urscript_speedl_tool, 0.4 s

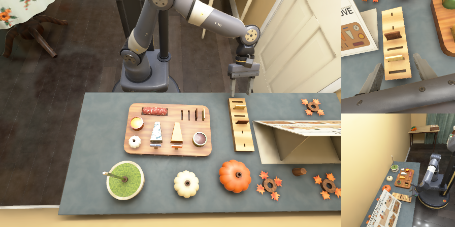R 311 628 384, 7 76 -65, -99 0 -11, 62. Base. Camera 734, 2 91 41, 100 -2 0

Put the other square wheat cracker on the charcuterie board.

speedl(in_tool([-0.020, -0.039, 0.018, -0.16, 0.02, 0.20]), a=5)
rq_move(112)
set_base([0.000, 0.000, 0.000])
